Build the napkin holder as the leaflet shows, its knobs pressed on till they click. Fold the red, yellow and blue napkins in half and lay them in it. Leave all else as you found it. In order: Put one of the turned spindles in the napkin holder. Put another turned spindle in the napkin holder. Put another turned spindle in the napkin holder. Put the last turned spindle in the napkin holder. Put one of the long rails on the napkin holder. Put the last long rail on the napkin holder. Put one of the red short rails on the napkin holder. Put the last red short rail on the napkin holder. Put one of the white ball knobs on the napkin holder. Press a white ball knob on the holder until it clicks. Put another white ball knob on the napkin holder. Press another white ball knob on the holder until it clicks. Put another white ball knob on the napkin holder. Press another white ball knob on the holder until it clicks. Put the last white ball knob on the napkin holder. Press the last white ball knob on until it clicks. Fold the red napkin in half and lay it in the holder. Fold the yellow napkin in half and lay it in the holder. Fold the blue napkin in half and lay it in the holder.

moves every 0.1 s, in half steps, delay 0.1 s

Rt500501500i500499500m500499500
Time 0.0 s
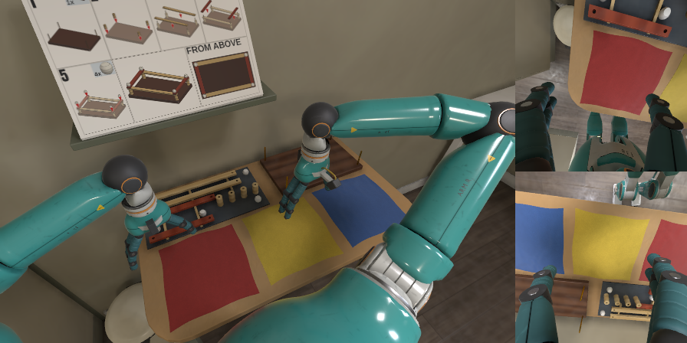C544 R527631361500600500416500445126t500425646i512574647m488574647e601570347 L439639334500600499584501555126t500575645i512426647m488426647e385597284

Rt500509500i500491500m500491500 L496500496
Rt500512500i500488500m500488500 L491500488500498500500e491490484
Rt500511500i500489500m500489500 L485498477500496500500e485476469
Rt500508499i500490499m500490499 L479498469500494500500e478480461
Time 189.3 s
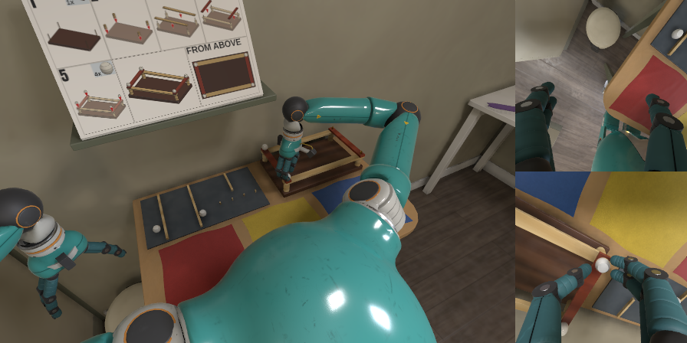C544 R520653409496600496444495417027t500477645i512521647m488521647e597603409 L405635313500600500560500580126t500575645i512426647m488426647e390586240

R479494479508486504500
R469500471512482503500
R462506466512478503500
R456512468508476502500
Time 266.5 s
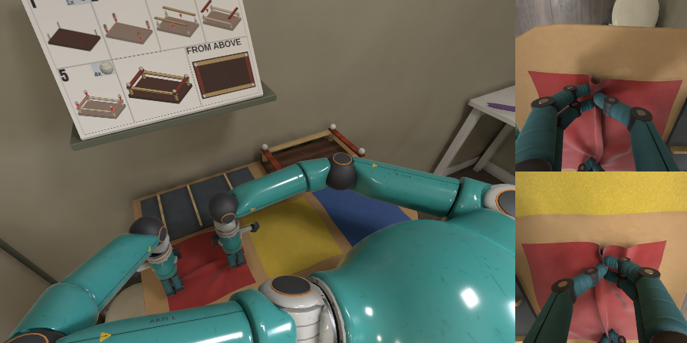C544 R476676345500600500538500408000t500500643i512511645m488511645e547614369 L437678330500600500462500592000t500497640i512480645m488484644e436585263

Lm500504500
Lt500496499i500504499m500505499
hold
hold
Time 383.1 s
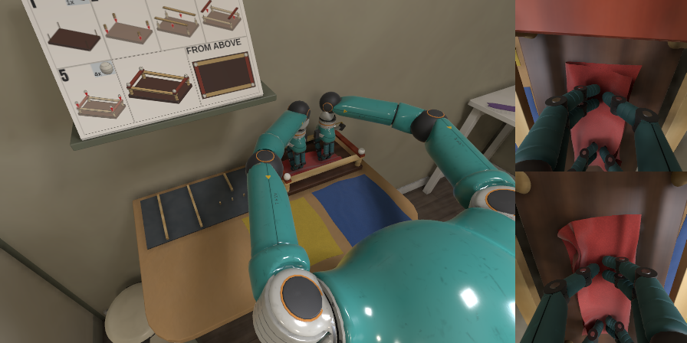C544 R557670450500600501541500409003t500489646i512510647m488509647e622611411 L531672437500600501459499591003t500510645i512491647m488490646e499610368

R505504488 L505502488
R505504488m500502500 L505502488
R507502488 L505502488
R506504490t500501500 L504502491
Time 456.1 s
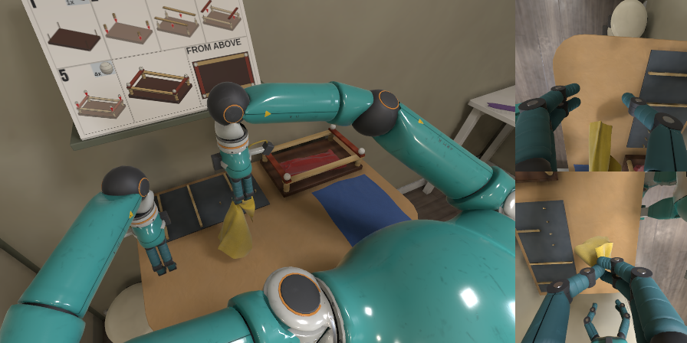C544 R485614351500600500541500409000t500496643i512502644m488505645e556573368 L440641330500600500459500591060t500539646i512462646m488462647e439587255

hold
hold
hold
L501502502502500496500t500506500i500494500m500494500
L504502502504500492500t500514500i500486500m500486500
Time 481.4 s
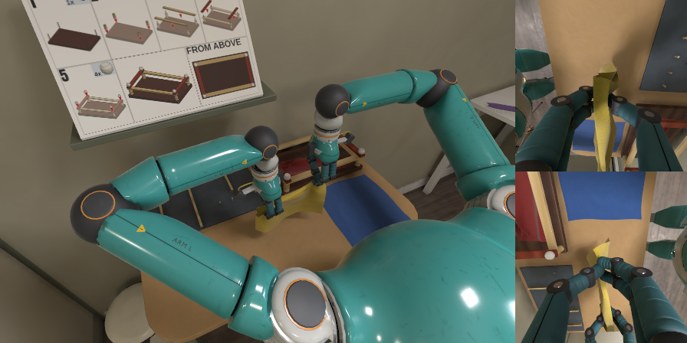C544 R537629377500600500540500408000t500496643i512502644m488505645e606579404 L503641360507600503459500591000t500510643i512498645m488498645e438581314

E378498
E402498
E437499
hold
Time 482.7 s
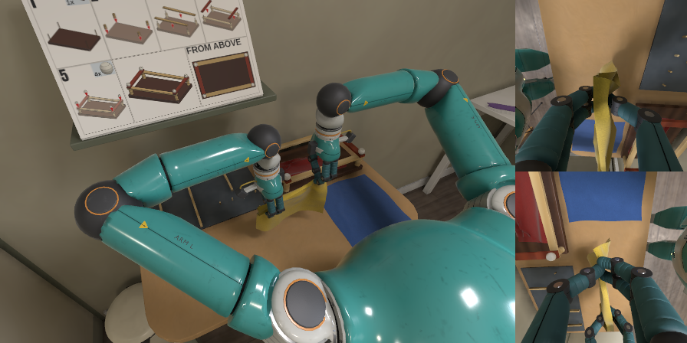C544 R538629378500600500540500409000t500496643i512502644m488505645e607579404 L504641361506600503459500591000t500510643i512498645m488498645e439581316

R523494519502500502500 L521494519
R527492523 L527492523502500502500
R533490529504500500500 L533490529504500502500
R537490533504500500500 L537490533
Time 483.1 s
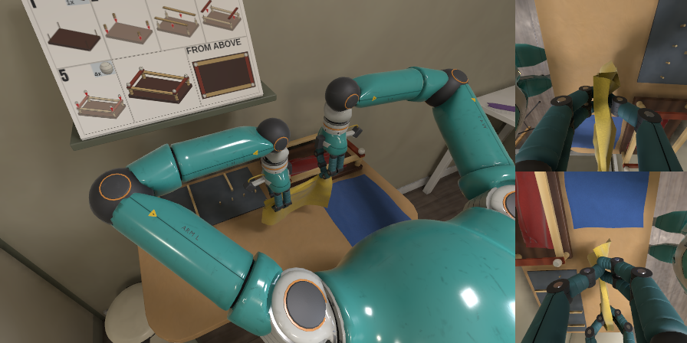C544 R544627384499600502540502409000t500496643i512502644m488505645e616579405 L510639366505600505459498591000t500510643i512498645m488498645e443580324

R541490537 L539490537504500500500
R545488541504500502500 L543488541504500502500
R545488545 L545488545506500502500e545484547
R547490547506500502500 L547490547506500502500
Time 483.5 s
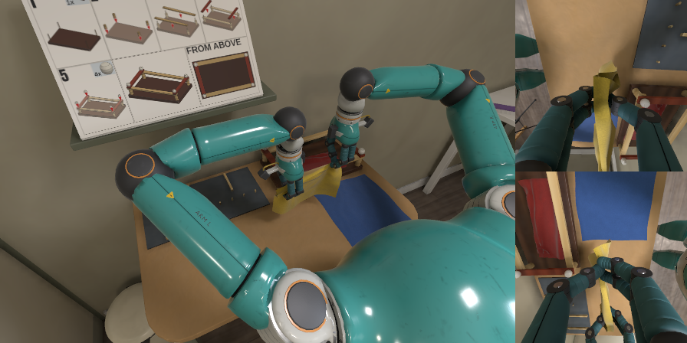C544 R552625391498600504540505409000t500496643i512502644m488505645e624580405 L518637374504600507459496591000t500510643i512498645m488498645e448579332

R545492547508500502500 L545492547506500502500
R545494549508500502500 L545494549508500504500
R545496549508500502500e556502486 L543494549510500504500
R545494549508500504500 L543494549508500504500
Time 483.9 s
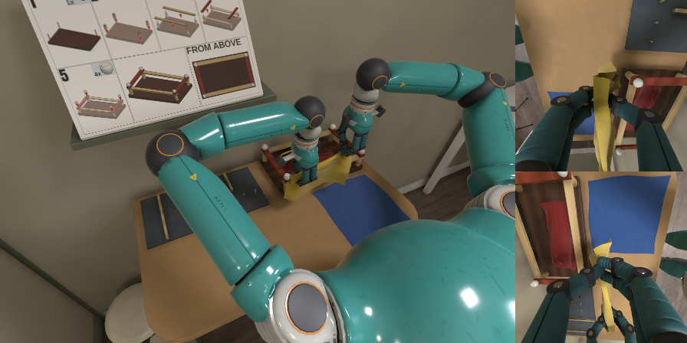C544 R563623403496599510540511409000t500496643i512502644m488505645e638581402 L529635386502599513459489591000t500510643i512498645m488498645e461576344

R545494549508500504500 L543494549508500502500
R543496549508500504500 L543496551510500502500
R537496549508500502500 L535496551508500504500
R529496549510500502500 L527496549508500504500e543492521
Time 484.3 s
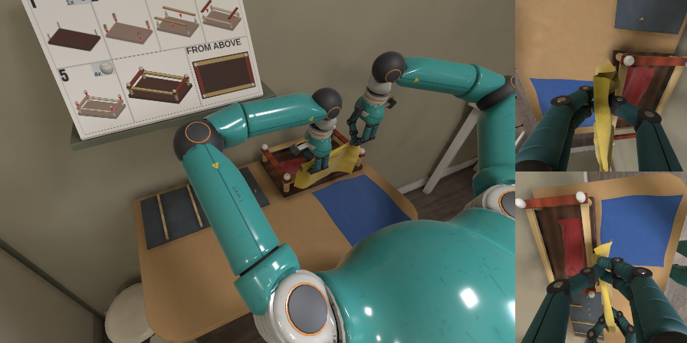C544 R571622413493599515540516410000t500496643i512502644m488505645e647582400 L537634396500598518460484590000t500510643i512498645m488498645e469576350

R517496550512500504500 L515496548512500506500
R507496550516500506500 L507498550518500506500
R499498550518500508500 L499500550518500508500
R493500550518500508500 L491498550518500508500
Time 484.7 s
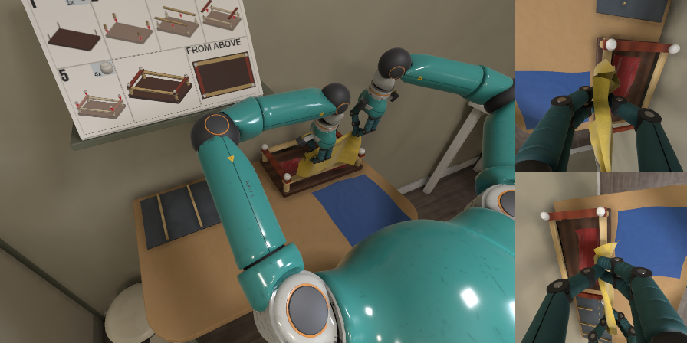C544 R574621424490596524539526412000t500496643i512502644m488505645e651584399 L540634407496596527460474588000t500510643i512498645m488498645e477575353

R491500550516500508500 L487498550516500508500
R487500548514500508500 L485500550516500506500
R485502546514500506500 L485502546514500506500
R485502544514500504500 L483502544514500506500
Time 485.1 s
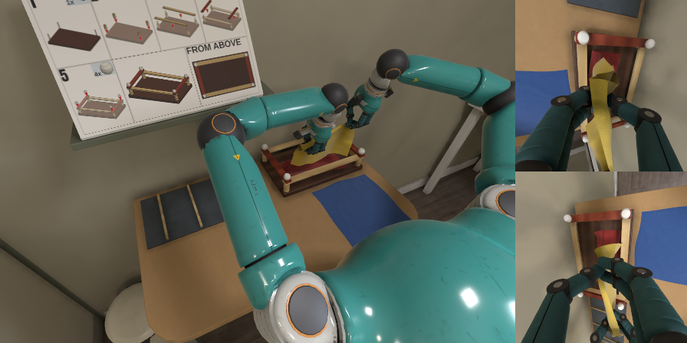C544 R571621436484592536537540416000t500496643i512502644m488505645e651586399 L537633419490592539462460584000t500510643i512498645m488498645e479576355

R483502542512500506500 L481504545512500506500
R481504543512500506500e490500504 L481504543512500506500
R483506542512500506500 L483504542512500506500
R483504540512500504500 L483506540512500504500
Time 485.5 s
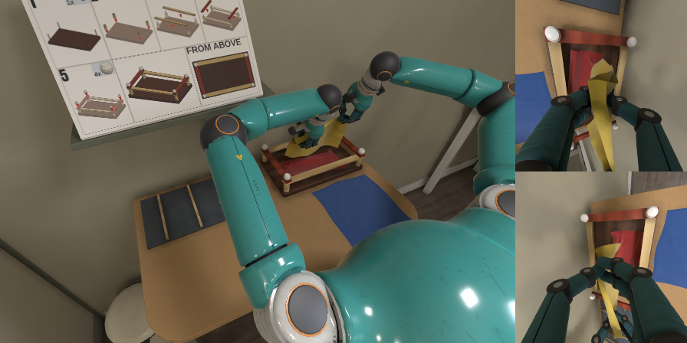C544 R567622446480588544535548420000t500496643i512502644m488504645e649587401 L533634429486587547464452580000t500510643i512498645m488498645e480577357

R485508538510500504500 L483508538510500504500
R485510536508500504500 L483508534508500504500
R487512532508500504500 L485510534508500504500
R487512532508500504500 L487512532508500502500
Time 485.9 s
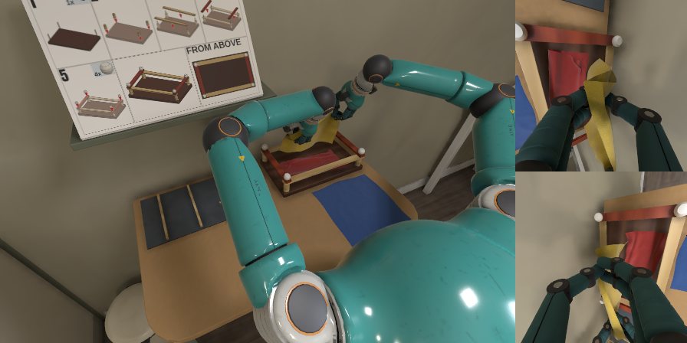C544 R564624454478584550534554423000t500496643i512502644m488504645e646589402 L529636437484584552466446577000t500510643i512498645m488498645e481580358

R489514526506500502500 L487516526506500502500e506506506
R491516520504500502500 L491518520504500502500
R494520514 L494518514
R496524510 L496522510
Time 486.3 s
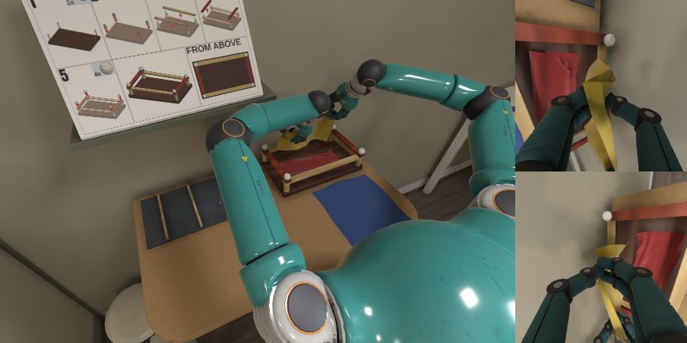C544 R562627459477582552533557425000t500496643i512502644m488504645e645591404 L527640442483582555466443575000t500510643i512498645m488498645e482582359

R498524506 L496522506
R498522504 L498522504
R500518502 L498518504
R500514502 L498514504
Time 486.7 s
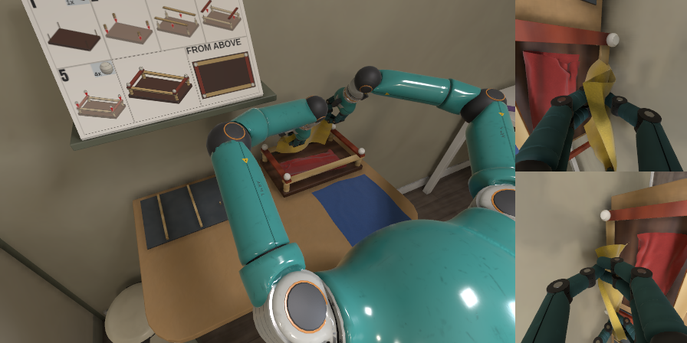C544 R561632460477582552533557425000t500496643i512502644m488504645e644593404 L526644443483582555466443575000t500510643i512498645m488498645e482585360

hold
hold
L500500498
hold
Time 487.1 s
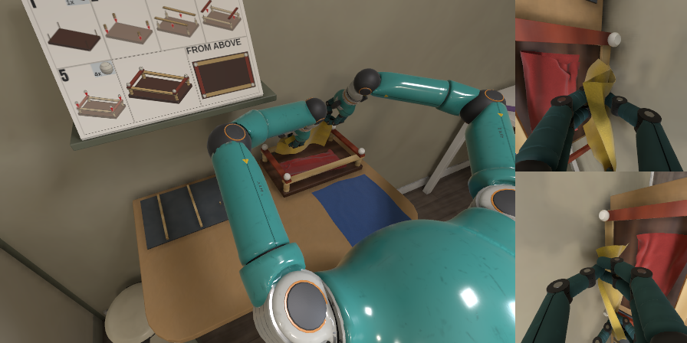C544 R561633460477582552533557425000t500496643i512502644m488504645e645594404 L526645443483582555466443575000t500510643i512498645m488498645e482585360

L500500500
hold
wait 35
R498504500 L500504500
R498506500 L500510500
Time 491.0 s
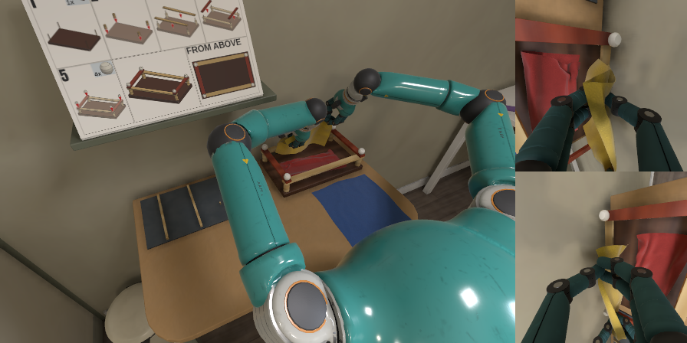C544 R561633460477582552533557425000t500496643i512502644m488504645e644594404 L526645443483582555466443575000t500510643i512498645m488498645e482585360

R500510500498500498500 L500514498498500500500
R500514498 L502516498
R500516498498500500500 L502516498498500498500
R500514500498500500500 L500518498498500498500
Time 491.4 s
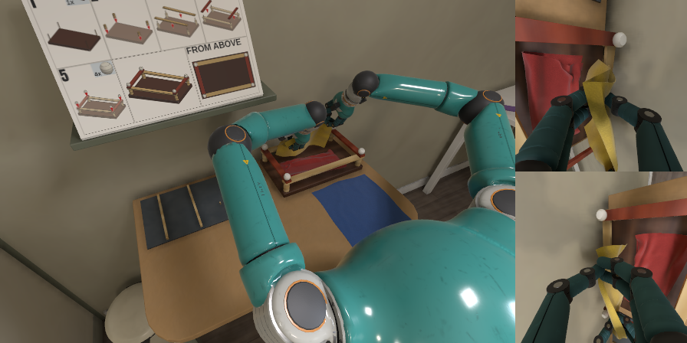C544 R561636460477583551533556424000t500496643i512502644m488504645e644595405 L527649442484583554466444576000t500510643i512498645m488498645e482587361

R500514500 L500516498498500498500
R500514498498500498500 L502518498498500500500
R502512496496500498500 L502516496498500500500
R502510496 L502512494496500498500
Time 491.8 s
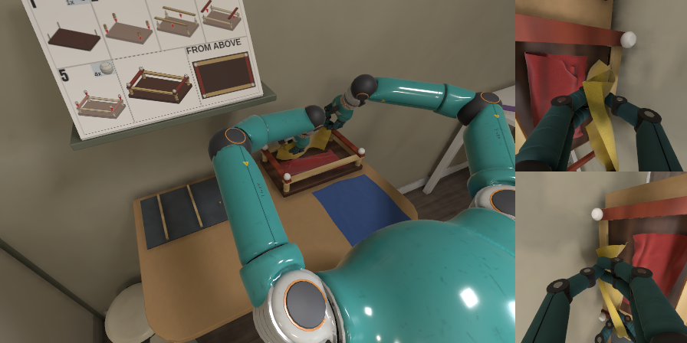C544 R561638459478584550534554423000t500496643i512502644m488504645e644596405 L527653442484584553466445576000t500510643i512498645m488498645e482589361

R502508494498500500500 L502508492
R502506492498500498500 L504508492498500498500
R504506492496500498500 L504510492
R502506492 L504510492496500498500
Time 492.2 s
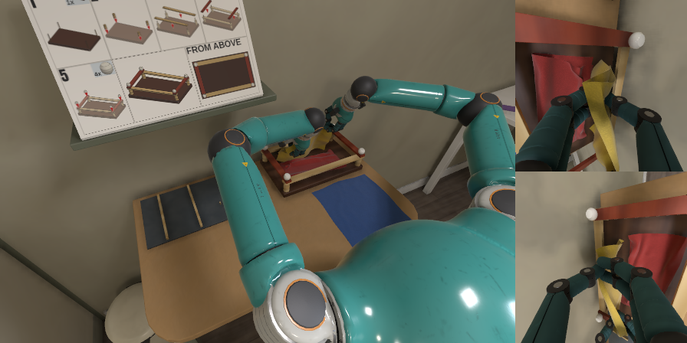C544 R562640458479585548534552422000t500496643i512502644m488504645e644596405 L528655440485585551465447577000t500510643i512498645m488498645e481590361

R504506494498500498500 L504508492
R502504492496500498500 L504508492496500500500
R502504492 L504508492
R502504494 L502508492498500498500
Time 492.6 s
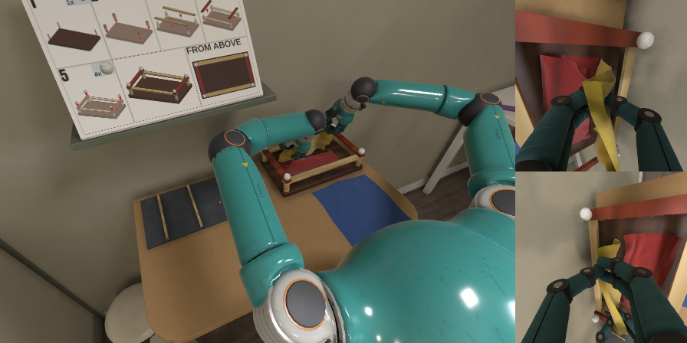C544 R562641456480586546535550421000t500496643i512502644m488504645e644596405 L528656439486586549465449579000t500510643i512498645m488498645e481590361

hold
hold
hold
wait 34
R498496500
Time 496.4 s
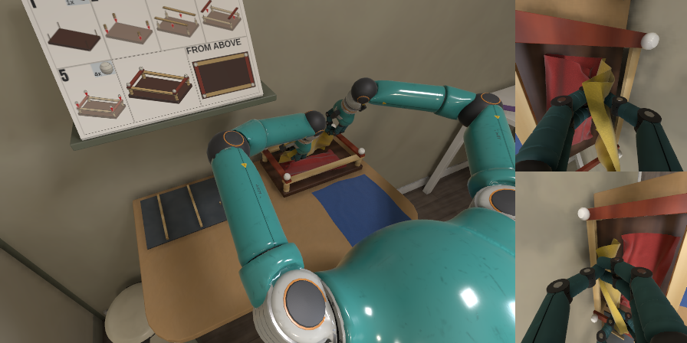C544 R562642456480586546535550421000t500496643i512502644m488504645e645596405 L528657438486586548464450579000t500510643i512498645m488498645e481590361

R496492500
R496488502
R496488502
R494488500
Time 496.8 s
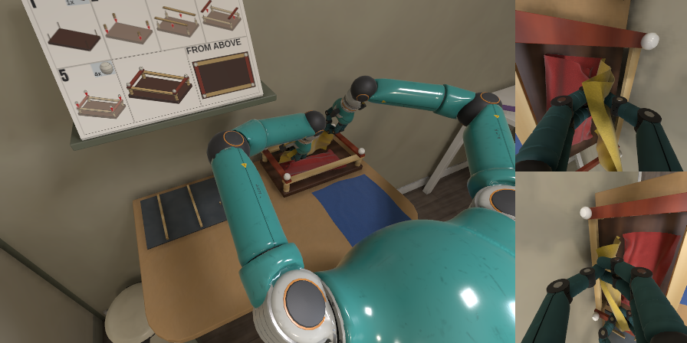C544 R561639456480587546535550421000t500496643i512502644m488504645e644596405 L528657438486586548464450579000t500510643i512498645m488498645e481590361

R494488500
R498492498498500500500
R502498496
R504502494498500498500
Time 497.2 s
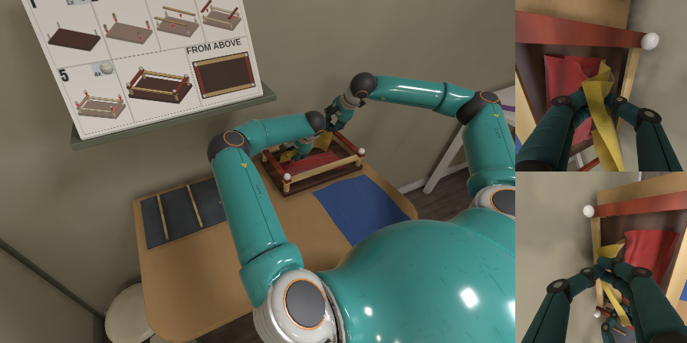C544 R561638456480587545535550420000t500496643i512502644m488504645e643595405 L528657438486586548464450579000t500510643i512498645m488498645e481590361

R504504492
R504504490498500498500
R506506490
R508506490498500500500
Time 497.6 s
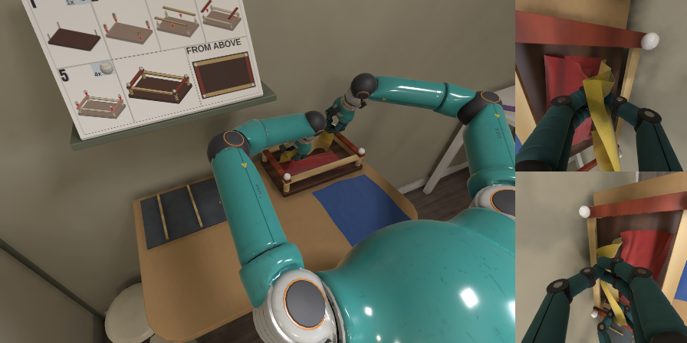C544 R562639454481588544536548420000t500496643i512502644m488504645e643595405 L528657438486586548464450579000t500510643i512498645m488498645e481590361

R508506490498500500500
R506504490498500500500e506492496
R504504490498500498500
R504504490498500498500
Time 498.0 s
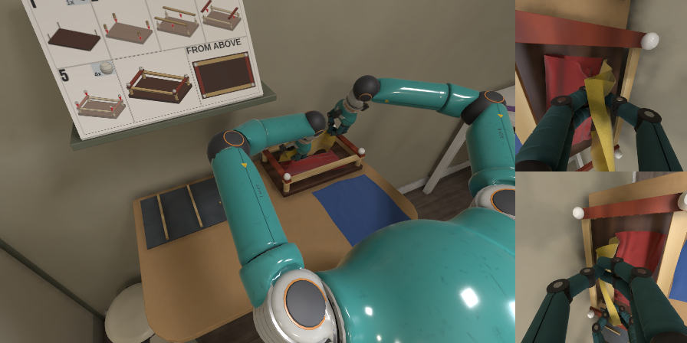C544 R563640451481588543536547419000t500496643i512502644m488504645e645594404 L528657438486586548464450579000t500510643i512498645m488498645e481590361

R506508490
R506506492498500500500
R506504494
R504502496498500500500
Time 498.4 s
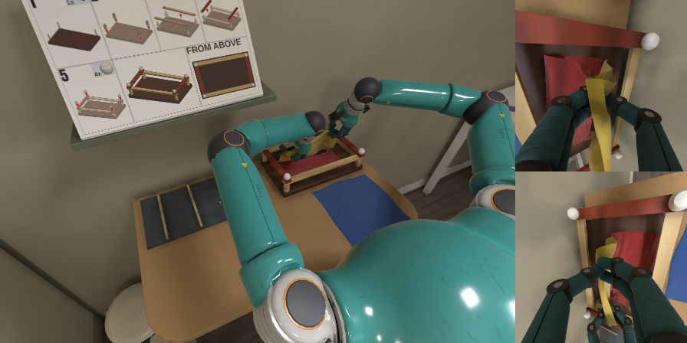C544 R564641450482589542536546419000t500496643i512502644m488504645e647594404 L528657438486586548464450579000t500510643i512498645m488498645e481590361

hold
hold
hold
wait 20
R500502500496500494500 L500502500
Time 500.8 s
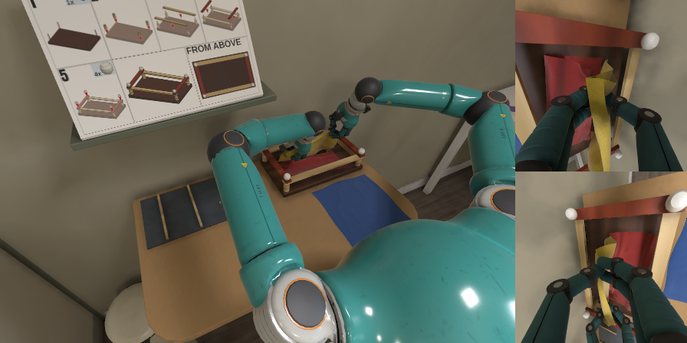C544 R565641449482589541536545418000t500496643i512502644m488504645e647594404 L528657438486586548464450579000t500510643i512498645m488498645e481590361

R498504500492502490500 L500504502498500500500
R498504502492504488500 L500506502
R498504502492504486500 L500506502498500500500
R500504502490504486500 L500504500498500498500
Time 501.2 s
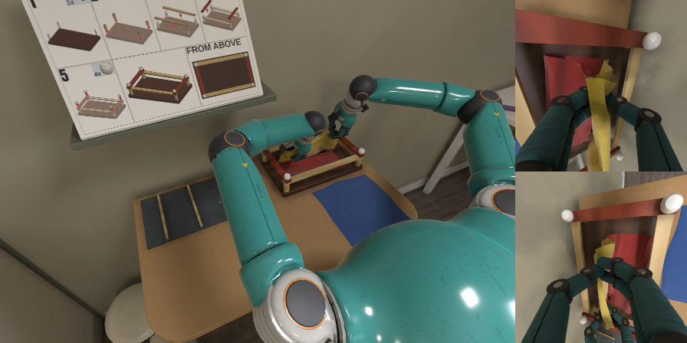C544 R565642449490593536538537415000t500496643i512502644m488504645e641594406 L528658438486587547464451580000t500510643i512498645m488498645e481591362

R500504500490502486500 L500504500
R500504500490502486500 L498506502498500500500
R500504502492504486500 L500506502498500500500
R498506502494504490500 L500506502
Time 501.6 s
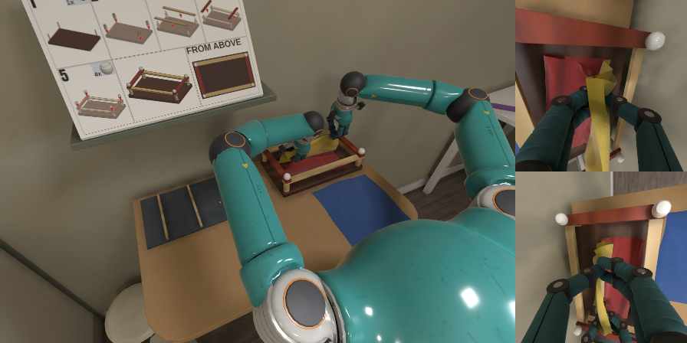C544 R565643449499595530539528412000t500496643i512502644m488504645e636594407 L528659438487588546464452580000t500510643i512498645m488498645e481592362

R498506500496502494500 L500506502498500498500
R500506502496500498500 L498506502
R500508504 L500506500498500500500
R500508504498500498500 L500506500498500500500
